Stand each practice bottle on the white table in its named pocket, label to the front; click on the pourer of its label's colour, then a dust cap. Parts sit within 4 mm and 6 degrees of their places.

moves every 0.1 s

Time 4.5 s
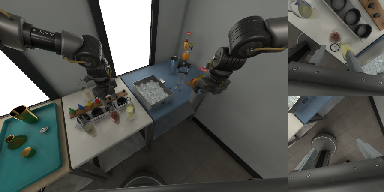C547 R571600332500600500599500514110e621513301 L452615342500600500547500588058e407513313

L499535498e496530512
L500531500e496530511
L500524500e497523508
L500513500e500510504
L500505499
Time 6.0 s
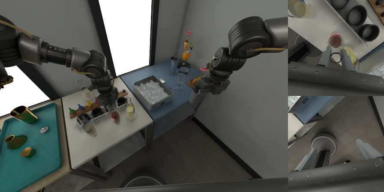C547 R571601332500600500599500514110e621513301 L452627342500600500547500588030e407524318

L500480500
L499465501500498499500
L495456501500494499500
L486462504500481500500
L475476508500468501500e483489488
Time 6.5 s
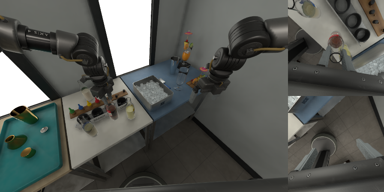C547 R571601332500600500599500514110e621513301 L449612343500600500532500595030e403516313

L466491512500455500500e478500490
R499500501 L460497516501448500500e474506491
L457499516500444500500e473510492
L457499515500443500500e475511492
L458499514500443500500e477511492
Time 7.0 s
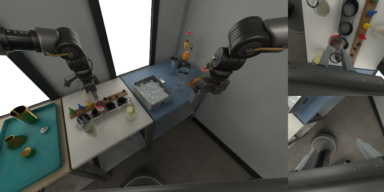C547 R571601332500600500599500514110e621513301 L429611350500600500446500584030e391518309

L460498514500446500500e481510493
L466498512500455500500e485508494
L475499509500467500500e490506496
L487499504501482501500
hold
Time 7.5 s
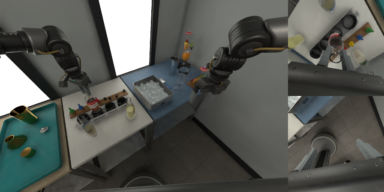C547 R571600332500600500599500514110e621513301 L417611355500600500408500539030e384522306

L500498499500499500500
hold
L500498500
hold
L501503500
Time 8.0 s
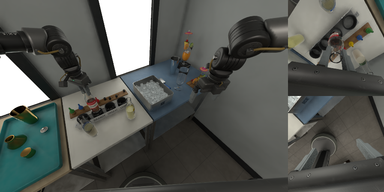C547 R571600332500600500599500514110e621513301 L416611355500600500408500539030e384522306

L501511499
L501520499500501500500
L500526499
L500526500500501500500
L499521499
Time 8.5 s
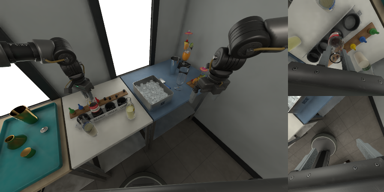C547 R571600332500600500599500514110e621513301 L417622355500600500408500540030e384529308

L500515499
L500511499
L501508499
hold
L500500500500501500500
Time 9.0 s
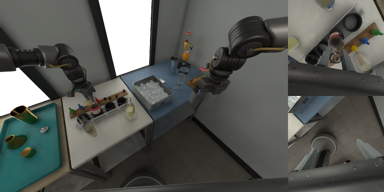C547 R571600333500600500599500514110e621513301 L416626355500600500408500540030e384532309

hold
hold
L500499500
hold
hold
